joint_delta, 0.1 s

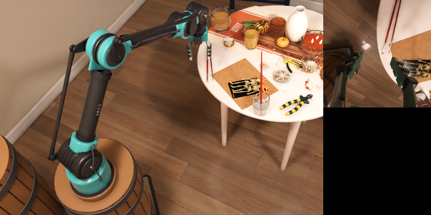R joints -34 37 113 0 90 143, 816 368 147, -1 0 -100, 95 -32 -1, 70. Camera 509 -806 1339, 4 62 -79, 96 -24 -13

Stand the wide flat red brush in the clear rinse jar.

done
